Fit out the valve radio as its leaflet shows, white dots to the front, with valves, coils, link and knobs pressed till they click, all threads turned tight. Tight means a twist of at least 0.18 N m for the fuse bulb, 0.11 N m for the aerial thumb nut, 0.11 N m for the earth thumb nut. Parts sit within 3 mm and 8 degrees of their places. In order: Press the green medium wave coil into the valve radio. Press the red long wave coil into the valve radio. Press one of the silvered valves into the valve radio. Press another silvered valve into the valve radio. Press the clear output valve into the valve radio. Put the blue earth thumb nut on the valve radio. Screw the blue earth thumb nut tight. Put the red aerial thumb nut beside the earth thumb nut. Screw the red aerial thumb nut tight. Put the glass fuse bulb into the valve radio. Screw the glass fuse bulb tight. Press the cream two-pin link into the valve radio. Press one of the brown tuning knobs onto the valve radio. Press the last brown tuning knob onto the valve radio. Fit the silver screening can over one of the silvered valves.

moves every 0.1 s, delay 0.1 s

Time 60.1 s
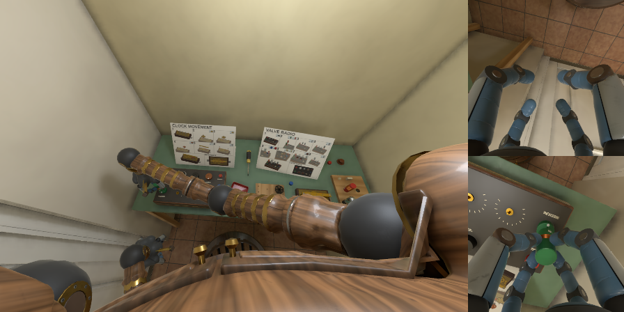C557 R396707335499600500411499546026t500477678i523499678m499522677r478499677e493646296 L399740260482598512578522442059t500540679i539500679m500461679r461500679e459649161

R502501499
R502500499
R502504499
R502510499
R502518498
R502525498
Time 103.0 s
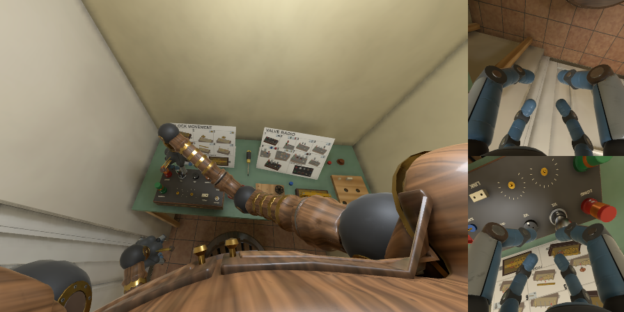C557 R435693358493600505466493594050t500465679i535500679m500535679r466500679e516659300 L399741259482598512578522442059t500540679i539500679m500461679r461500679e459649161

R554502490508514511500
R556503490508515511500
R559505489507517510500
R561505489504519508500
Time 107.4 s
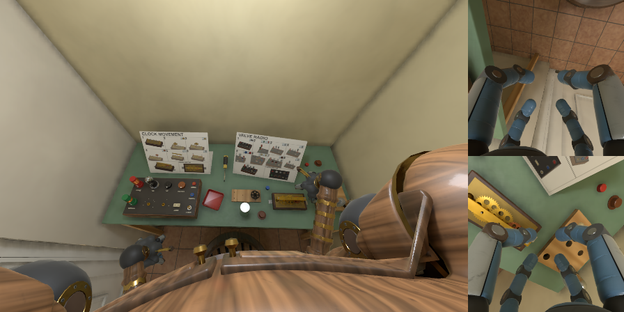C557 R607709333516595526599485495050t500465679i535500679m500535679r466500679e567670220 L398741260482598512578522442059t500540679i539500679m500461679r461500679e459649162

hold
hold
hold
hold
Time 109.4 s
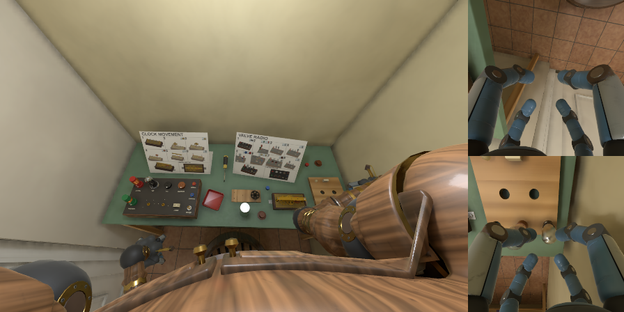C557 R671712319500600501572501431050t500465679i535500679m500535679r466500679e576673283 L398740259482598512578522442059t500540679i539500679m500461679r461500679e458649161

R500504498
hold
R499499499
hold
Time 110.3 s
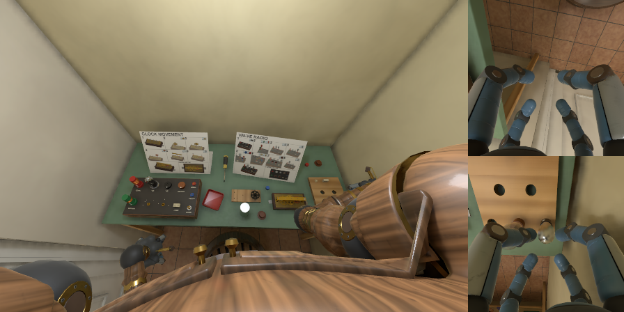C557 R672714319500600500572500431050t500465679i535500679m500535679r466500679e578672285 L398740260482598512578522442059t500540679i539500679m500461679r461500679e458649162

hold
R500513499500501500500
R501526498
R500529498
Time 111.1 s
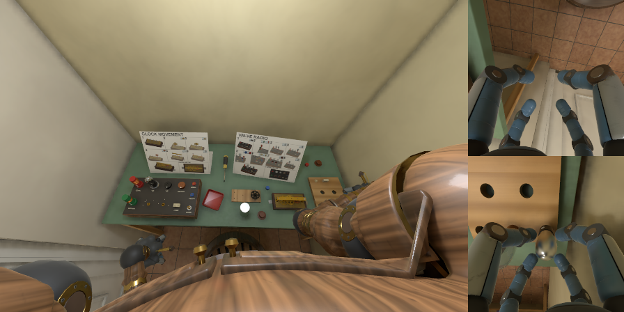C557 R672727318500600500571500430050t500465679i535500679m500535679r466500679e576673282 L398740260482598512578522442059t500540679i539500679m500461679r461500679e458649162

hold
Rt500502500i498500500m500498500r503500500
R499499499t500504500i496500500m500495500r505500500
Rt500504500
Rt500504500i496500500m500495500r505500500
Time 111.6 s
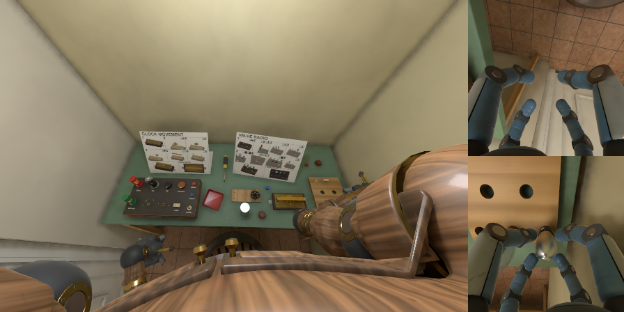C557 R672727319500600500571500430046t500467679i533500679m500533679r468500679e576673281 L398740260482598512578522442059t500540679i539500679m500461679r461500679e458649162

Rt500504500i496500500m500495500r505500500
Rt500504500i496500500m500495500r505500500
Rt500504500i496500500m500495500r505500500
Rt500504500i495500500m500495500r505500500
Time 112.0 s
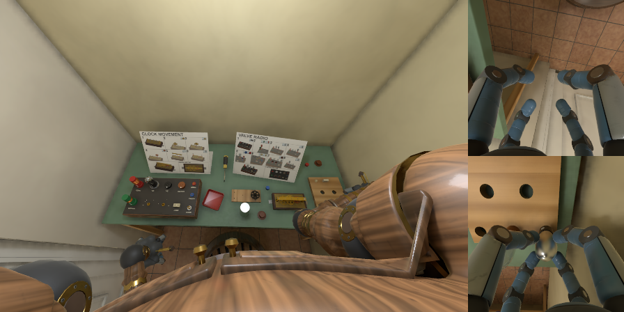C557 R672727319500600500571500430035t500472679i529500679m500527679r473500679e576673281 L398740260482598512578522442059t500540679i539500679m500461679r461500679e458649162

Rt500499500i495500500m500500499r501500500
Rt500503498i496500498m500495497r505500497
Rt500510495i488500493m500485492r515500492
Rt500514494i483500491m500481491r520500490
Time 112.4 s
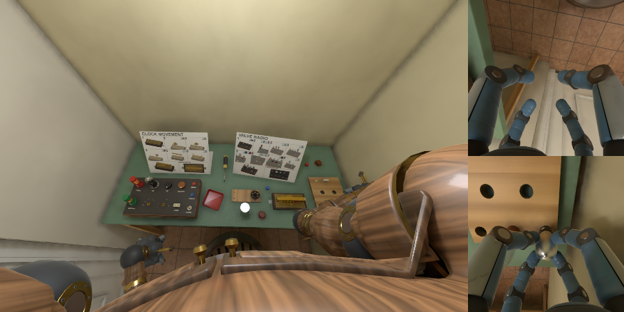C557 R672727319500600500571500430033t500473679i526500679m500526679r475500679e576673281 L398740260482598512578522442059t500540679i539500679m500461679r461500679e458649162

R499497499
R499489499t500512494i484500492
R498478500500499500500
R493463503501496499500
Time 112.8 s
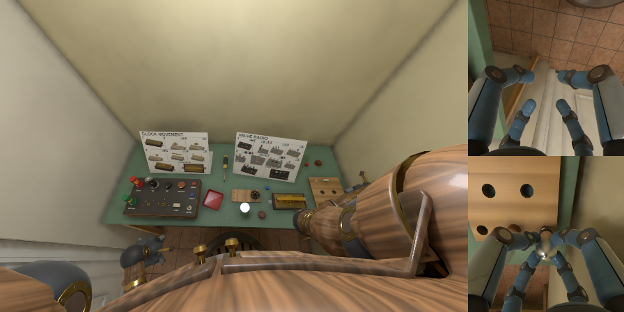C557 R672724318500600500572500430030t500474679i525500678m500524678r476500679e576673281 L398740260482598512578522442059t500540679i539500679m500461679r461500679e458649162

R487452507502493497500t500513494i483500491m499482491r519500490
R475453514502490495500
R464460521503488494500t500514493i481500490m499479489r522500488
R456471526505487493500t500516491i479500488m499477487r524500486
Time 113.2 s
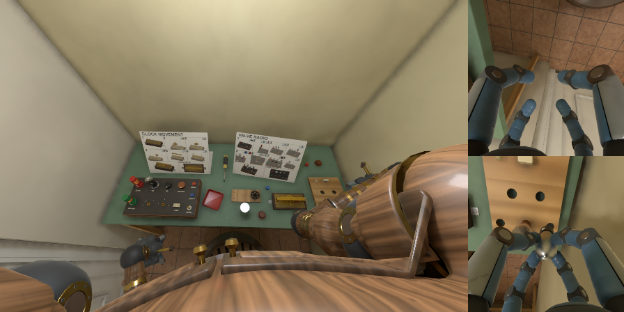C557 R664705323506600503579497439030t500475679i525500678m500524678r476500679e574674280 L398740260481598512578522442059t500540679i539500679m500461679r461500679e458649162

R452480529506487493500t500517491i477500487m499476487r525500485
R450487529507486493500
R449491530507485493500t500516491
R449495530507485494500
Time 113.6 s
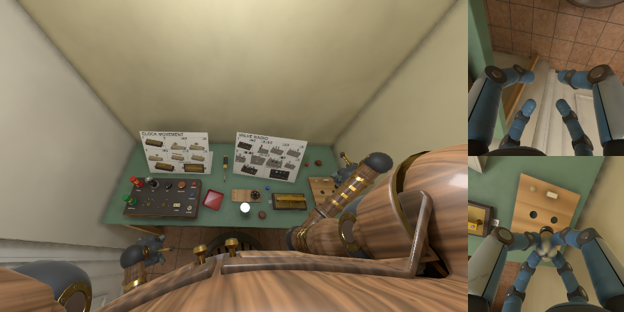C557 R644697336517598515589491456030t500475678i525500678m500524678r476500679e567677265 L398740260482598512578522442059t500540679i539500679m500461679r461500679e458649162

R448498530507484496500
R447499528505483498500
R446499526503483499500
R445500523501482499500
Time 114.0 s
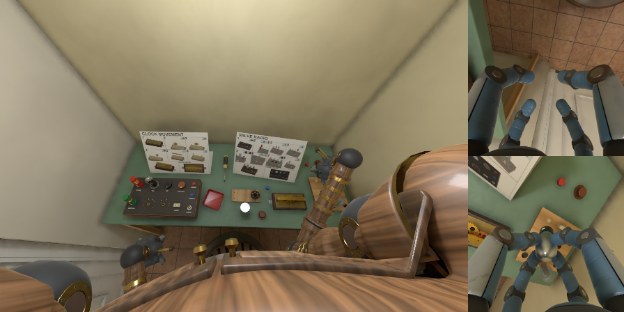C557 R621695350518595526597488478030t500475678i525500678m500524678r476500679e564677252 L398740260482598512578522442059t500540679i539500679m500461679r461500679e458649162

R444500519500482500500
R443500516500482500500
R442500513500482500500
R442500510500481500500
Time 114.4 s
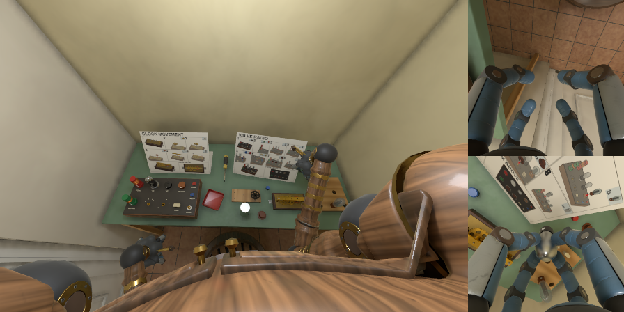C557 R597695358512595530599486504030t500475678i525500678m500524678r476500679e564677248 L398740260482598512578522442059t500540679i539500679m500461679r461500679e458649162

R442500507500481500500
R442501505500481501500
R441501502500481501500
R441500499500481500500
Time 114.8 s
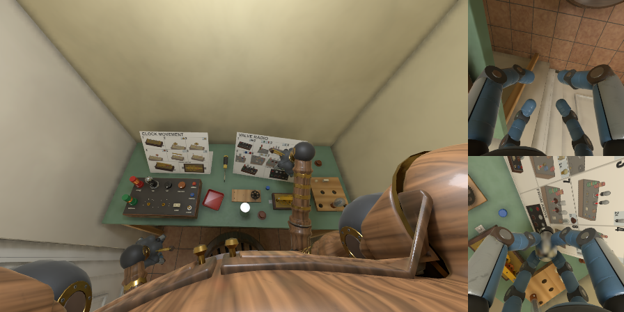C557 R571696361504595532593485532030t500475678i525500678m500524678r476500679e564677246 L398741260482598512578522442059t500540679i539500679m500461679r461500679e458649162

R442500497500481500500
R443501496500481500500
R443501494500481500500
R442501492500481500500
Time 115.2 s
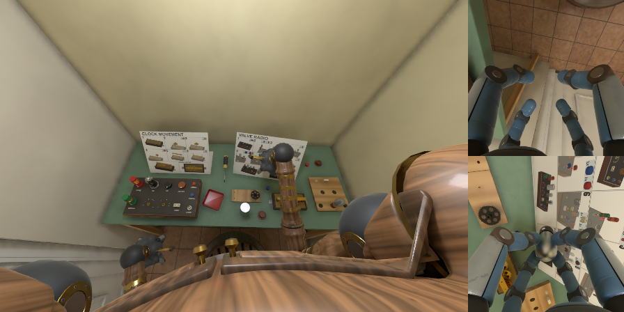C557 R545696359496595532580484558030t500475678i525500678m500524678r476500679e565677246 L398741260482598512578522442059t500540679i539500679m500461679r461500679e458649162

R442501492500481500500
R443500492500481500500
R443500492501481500500
R443500492501481500500
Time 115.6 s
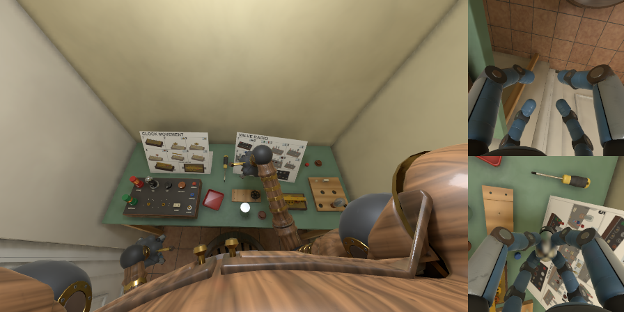C557 R519696356489595530560482578030t500475678i525500678m500524678r476500679e563677249 L398741260482598512578522442059t500540679i539500679m500461679r461500679e458649162

R443500492501482500500
R443499492501482500500
R443499492501482500500
R442499493501483500500
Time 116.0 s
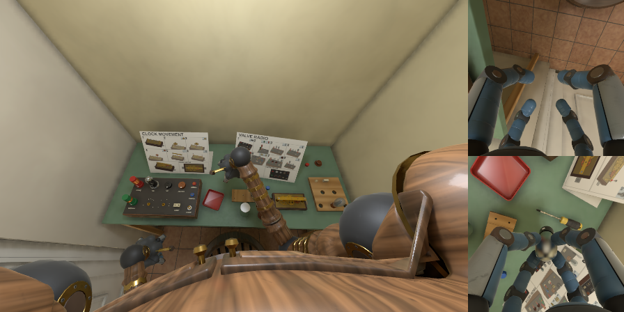C557 R493697352482594528536480591030t500475678i525500678m500524678r476500679e559677256 L398741260482598512578522442059t500540679i539500679m500461679r461500679e458649162

R442499494501484500500i478499487
R443498494500484499500
R443497494499484498500
R442497495497485496500
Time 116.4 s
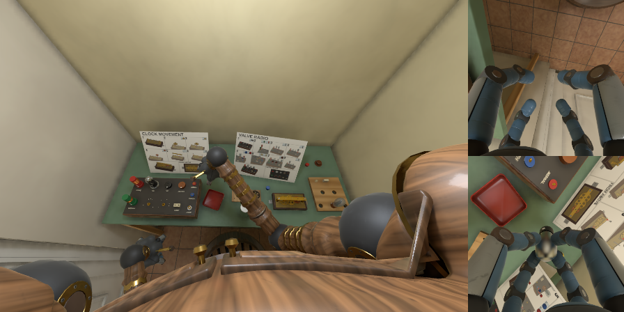C557 R467696349478595523512479597030t500475678i525500678m500524678r476500679e551676267 L398741260482598512578522442059t500540679i539500679m500461679r461500679e459649162

R441496496496485494500
R441495496495486492500
R441495496494487492500e449477538
R442495496494487492500
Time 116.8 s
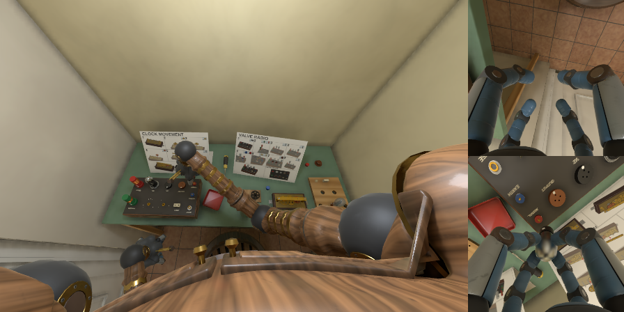C557 R441695347486598513488486598030t500475678i525500678m500524678r476500679e533671284 L398741259482598512578522442059t500540679i539500679m500461679r461500679e459649161

R442495495494488492500
R442496496494490492500
R443497496495491494500i478499488m498477488
R452499496497494497500
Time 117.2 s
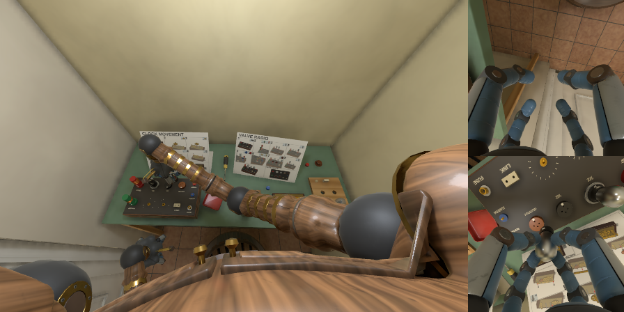C557 R415695345498600502470498595030t500475678i525500678m500524678r476500679e509656298 L399741259482598512578522442059t500540679i539500679m500461679r461500679e459649161

R464502497
R481505498500500501500
R495507499
R502507500
